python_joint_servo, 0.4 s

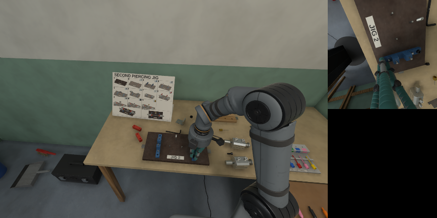R joints 41 -72 19 123 -10 45 -98, 430 56 50, -1 1 -100, 89 45 0, 12. Torso joints 668. Base. Camera 24 176 710, 75 7 -66, 9 -100 0
arm.servo_j([0.708, -1.257, 0.325, 2.147, -0.181, 0.780, -1.707])
arm.gripper.move(0.012)
torso.move(0.668)
base.move(0.000, 0.000, 0.000)

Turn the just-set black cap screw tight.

arm.servo_j([0.696, -1.241, 0.323, 2.150, -0.179, 0.784, -0.857])
arm.gripper.move(0.000)
torso.move(0.669)
